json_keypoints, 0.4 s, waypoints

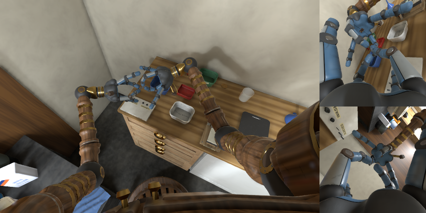R 670 -48 206, -2 93 -37, -1 37 93, 15, tips 0 -17 163, 146 0 157, 0 17 163, -146 0 157. L 670 -12 199, 2 -99 -17, -100 -2 0, 8, tips 0 15 178, 121 0 175, 0 -13 179, -119 0 176. Base. Head -13 58. Camera 104 -16 910, 51 -11 -85, -22 -98 0
{"right": {"points": [672.2, -159.0, 250.9, 670.0, -54.4, 189.7, 669.8, -41.3, 222.0], "thumb": [0.0, -17.2, 163.2], "index": [146.4, 0.0, 157.1], "middle": [-0.2, 17.3, 162.7], "ring": [-145.9, 0.0, 157.4]}, "left": {"points": [666.6, 106.7, 219.5, 655.7, -11.9, 199.4, 683.4, -11.2, 199.4], "thumb": [0.0, 14.5, 178.5], "index": [120.7, 0.0, 175.0], "middle": [0.1, -12.7, 178.5], "ring": [-119.4, 0.0, 175.6]}, "base": [0.0, 0.0, 0.000], "head": [-0.222, 1.020]}

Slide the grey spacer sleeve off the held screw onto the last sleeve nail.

{"right": {"points": [671.1, -144.5, 244.8, 669.2, -39.9, 183.6, 669.0, -26.7, 216.1], "thumb": [0.0, -17.1, 163.2], "index": [146.6, 0.0, 157.4], "middle": [-0.2, 17.6, 163.1], "ring": [-145.6, 0.0, 156.8]}, "left": {"points": [666.4, 107.0, 220.2, 659.4, -11.5, 200.1, 679.4, -11.0, 200.1], "thumb": [0.0, 9.8, 176.5], "index": [118.7, 0.0, 176.0], "middle": [0.1, -4.9, 174.3], "ring": [-119.0, 0.0, 175.8]}, "base": [0.4, -0.1, 0.000], "head": [-0.221, 1.020]}
